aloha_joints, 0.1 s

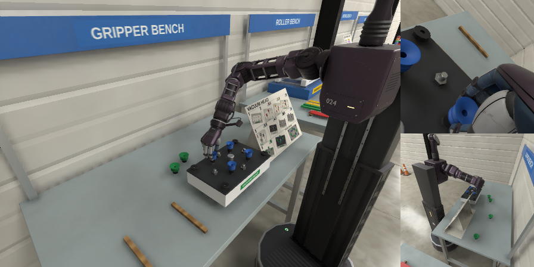R joints 40 75 -66 114 -130 39 -150, 441 -274 144, 0 0 -100, 94 35 0, 19, tips 13 21 104, 21 54 106, 4 53 106, -8 36 47, -18 35 43. Torso joints 791. Base. Camera 847 323 635, -45 -76 -47, -85 52 -3
[0.698, 1.307, -1.146, 1.989, -2.272, 0.681, -2.613, 0.24, 0.013, 0.021, 0.104, 0.021, 0.054, 0.106, 0.004, 0.053, 0.106, -0.008, 0.036, 0.047, -0.018, 0.035, 0.043, 0.791, 0.000, 0.000, 0.000]

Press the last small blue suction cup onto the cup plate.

[0.698, 1.303, -1.146, 1.985, -2.273, 0.681, -2.614, 0.06, 0.014, 0.031, 0.102, 0.019, 0.048, 0.104, 0.004, 0.049, 0.104, -0.008, 0.036, 0.047, -0.018, 0.035, 0.043, 0.791, 0.000, 0.000, 0.000]
